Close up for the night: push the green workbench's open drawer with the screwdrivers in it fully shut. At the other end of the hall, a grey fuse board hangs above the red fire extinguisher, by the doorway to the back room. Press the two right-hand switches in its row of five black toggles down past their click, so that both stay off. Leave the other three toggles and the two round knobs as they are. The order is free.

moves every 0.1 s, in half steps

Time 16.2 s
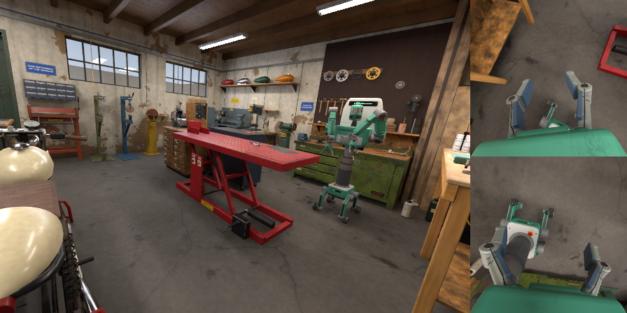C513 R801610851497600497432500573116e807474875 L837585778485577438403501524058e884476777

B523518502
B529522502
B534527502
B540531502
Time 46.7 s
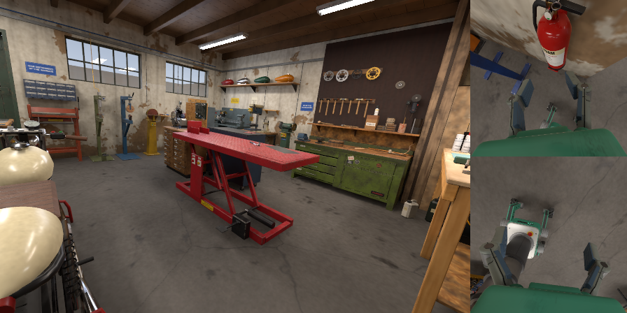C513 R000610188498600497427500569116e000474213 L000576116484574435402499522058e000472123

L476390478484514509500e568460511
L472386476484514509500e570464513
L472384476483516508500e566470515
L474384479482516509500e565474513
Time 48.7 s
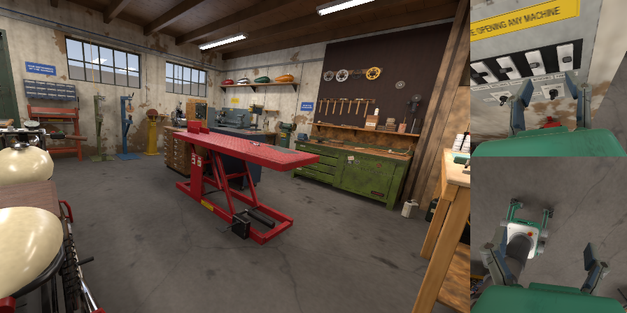C513 R000610188497600497427500569116e000474213 L000463092431521431429499570058e000468114

L483444490489508506500
L490468497494506505500
L498486501
hold
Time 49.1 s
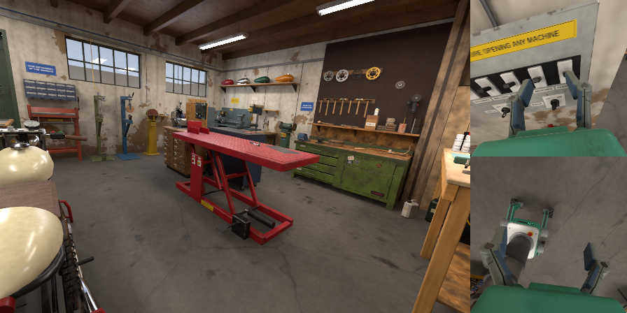C513 R000610188497600497427500569116e000474213 L000458090428517432431500573058e000468114

hold
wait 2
L499496506
L499494508
hold
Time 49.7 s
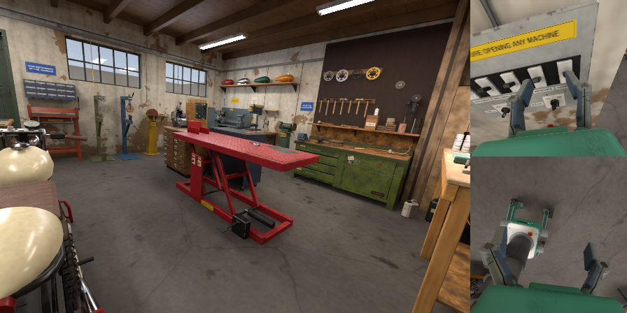C513 R000610188497600497427500569116e000474213 L000458091428517432431500573058e000468115

hold
hold
L484488489
L466482475
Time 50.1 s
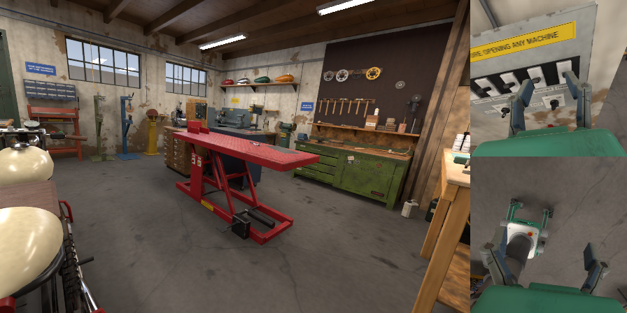C513 R000610188497600497427500569116e000474213 L000457090428517432431500573058e000467115

L456486465
L459496469
L469504476e468514487
L482510486
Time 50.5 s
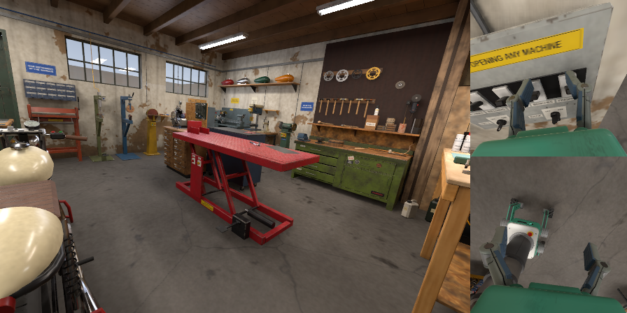C513 R000610188497600497427500569116e000474213 L000456084429518432431500573058e000469114

L491518494
L497524500
L500528503
L501528504
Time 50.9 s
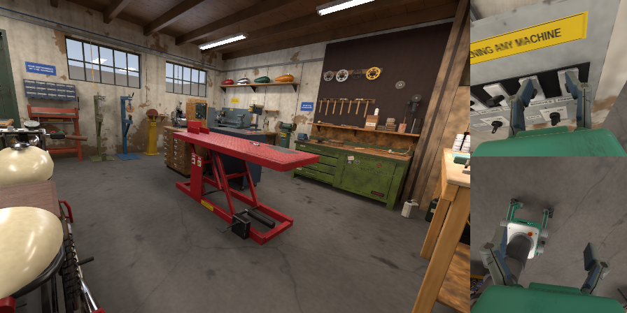C513 R000610188497600497427500569116e000474213 L000461082428517432431500573058e000470112

L501526504
L498524501
L501516504
L505510506
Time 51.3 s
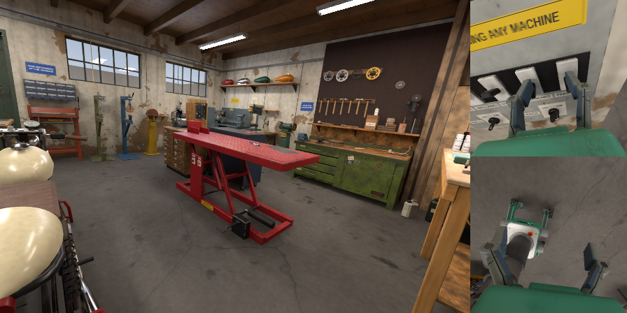C513 R000610188497600497427500569116e000474213 L000466082428517432431500573058e000471111

L506502508
hold
hold
hold
hold
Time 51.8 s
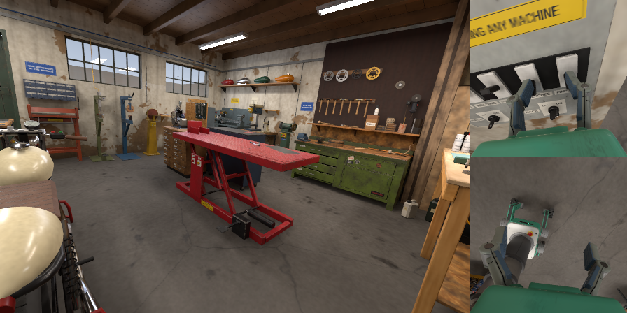C513 R000610188498600497427500569116e000474213 L000466083428517432431500573058e000470111

hold
L520494523
L537494542500500500540e528496501
L555494563500500500540
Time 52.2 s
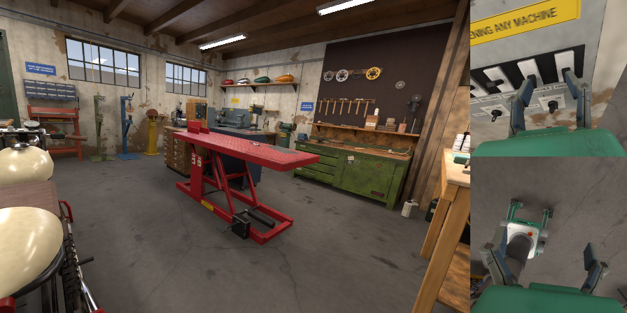C513 R000610188498600497427500569116e000474213 L000466086428517432431500573058e000470112

L558500574500500500540
L555504579500500500540e537492509
L543506577499500498540e520504497
L533506563500500497539e509504496
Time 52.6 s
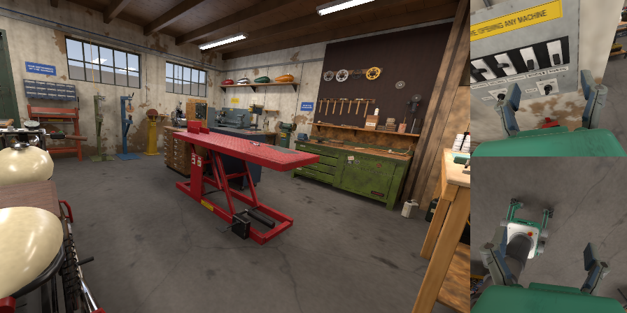C513 R000610188497600497427500569116e000474213 L000467103428517432432500573098e000468113

L519506546502500499500
L509500526
L502500513
hold
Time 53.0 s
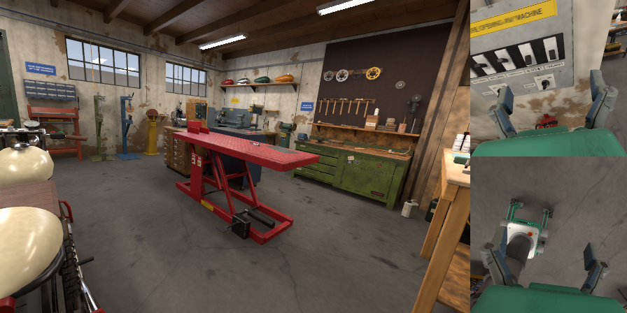C513 R000610188497600497427500569116e000474213 L000468107428517433431500573116e000468114

hold
L500496503
hold
hold
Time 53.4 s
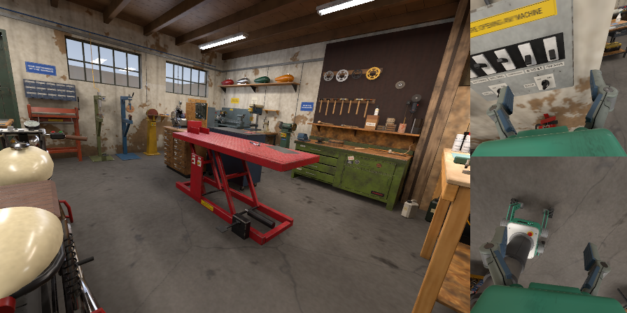C513 R000610188497600497427500569116e000474213 L000468107428517433431500573116e000468114

hold
hold
hold
hold
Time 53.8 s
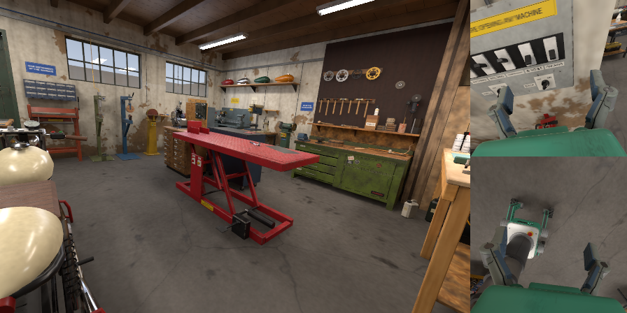C513 R000610188497600497427500569116e000474213 L000468107428517433432500573116e000468114

done
